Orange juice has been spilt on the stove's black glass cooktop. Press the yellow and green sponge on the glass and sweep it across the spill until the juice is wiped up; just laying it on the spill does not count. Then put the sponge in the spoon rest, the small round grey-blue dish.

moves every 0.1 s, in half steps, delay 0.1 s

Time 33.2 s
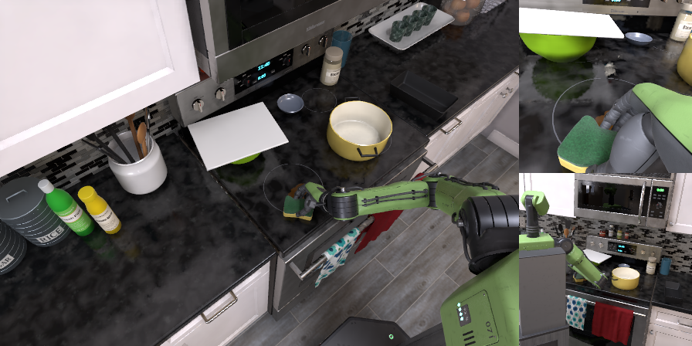C554 R532741389456590497497502600046t517515625i521576626m504575626r487570622e628702377

R495504491500496500500
hold
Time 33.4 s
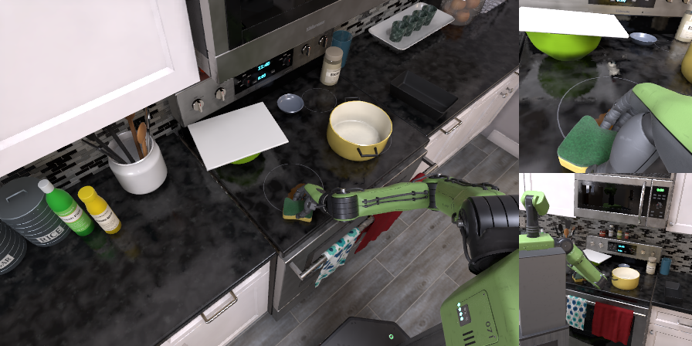C554 R532741388456590496496503600046t517515625i521576626m504575626r487570622e628703377

hold
R499486503502502499500
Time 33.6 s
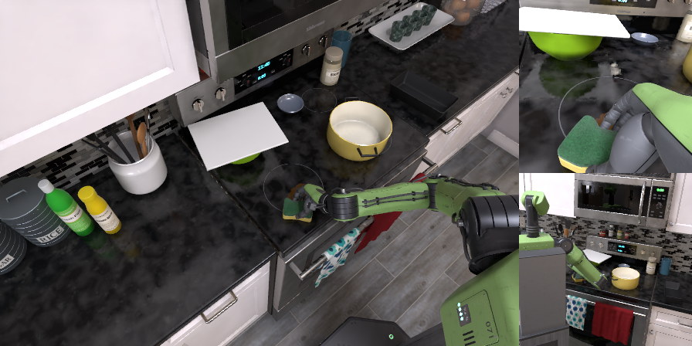C554 R532741388456590496496503600046t517515625i521576626m504575626r487570622e628703377

R500466512506506499500
R498448524511510499500
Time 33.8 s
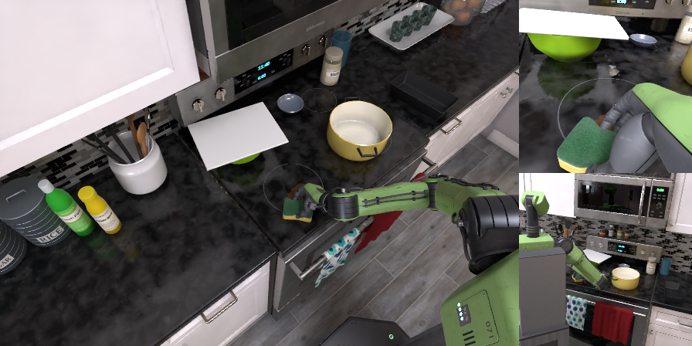C554 R532738389456590498497501600046t516514625i521575626m504575626r487570622e627702378

R499440535512512498500
R499434551517516497500
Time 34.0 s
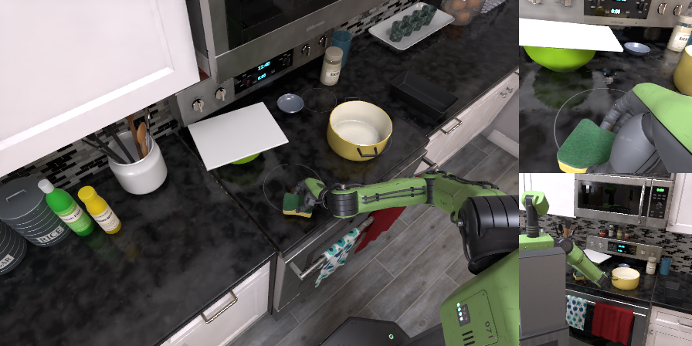C554 R532732393457590504502496600046t516514625i521575626m504575626r487570622e625699381

R501434566520518495500
R499436579520520495500
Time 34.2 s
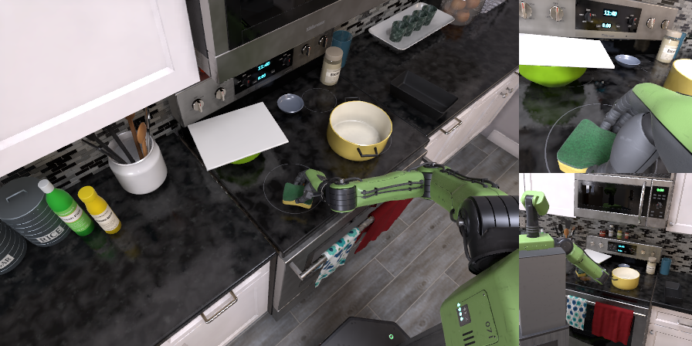C554 R532725399459590513508489599046t516514625i521575626m504575626r487570622e622696385

R497438587520522495500
R496440590520522495500
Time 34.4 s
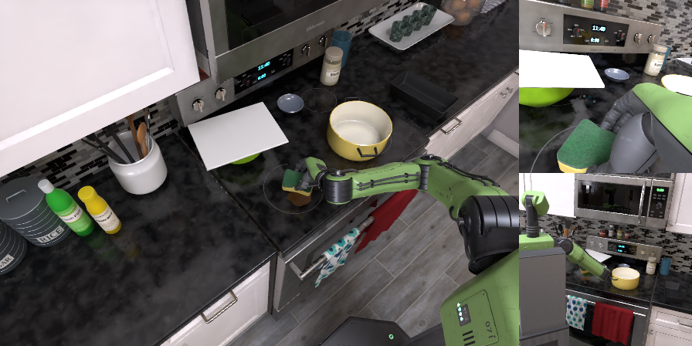C554 R532719408461589523515482597046t516514625i521575626m504575626r487570622e618692389

R497440592520520495500
R497444592519520496500
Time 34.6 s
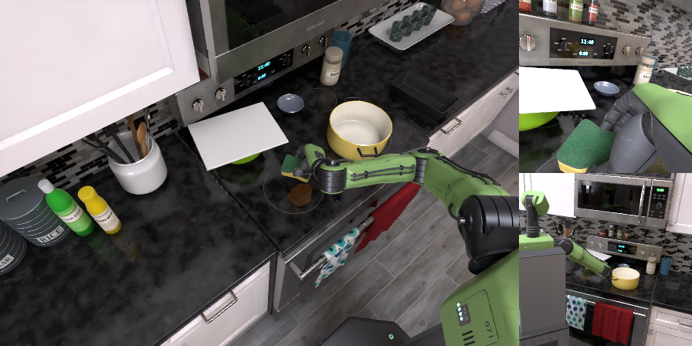C554 R531713418465588531522475594046t516514625i521575626m504575626r487570622e615688392

R496446594515518498500
R496450599512518498500
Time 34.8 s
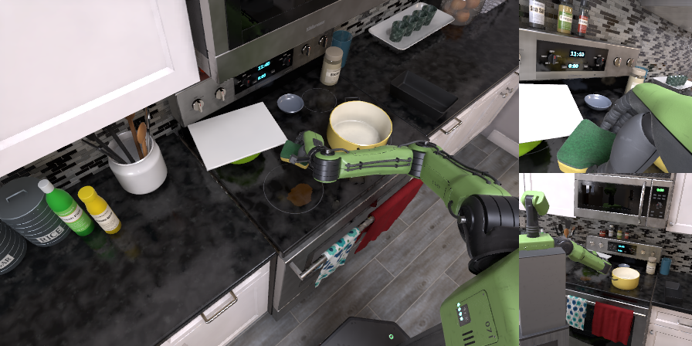C554 R531708428468587538528470591046t516514625i521575626m504575626r487570622e613684394

R497456600512516498500
R498468602509514500500
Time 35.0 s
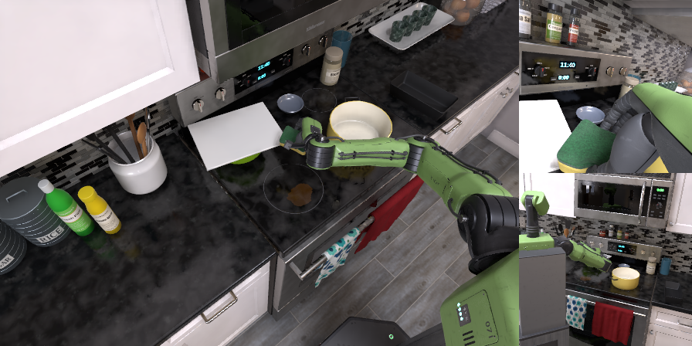C554 R531703438471586543533467588046t516514625i521575626m504575626r487570622e610681396

R500478606506512499500
R502484609503510501500
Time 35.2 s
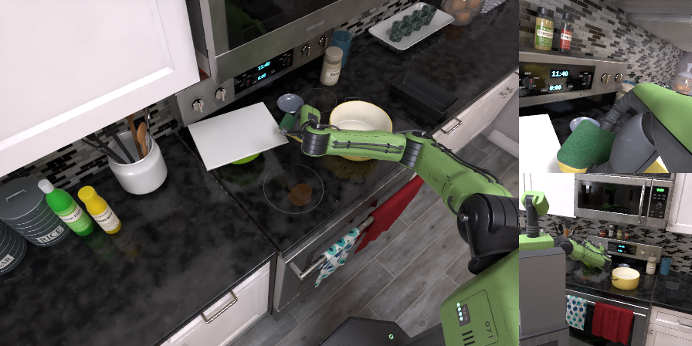C554 R531701449474585546537465586046t516514625i521575626m504575626r487570622e608679397

R501484610503508501500
R502484609502504503500
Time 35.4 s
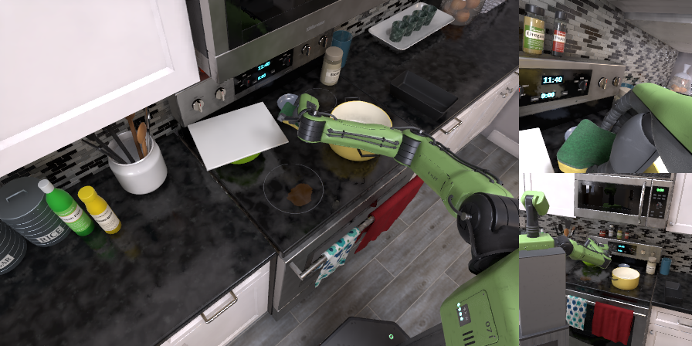C554 R531699461475585547539465585046t516514625i521575626m504575626r487570622e605678398

R503482606501502506500
R504478608500502509500
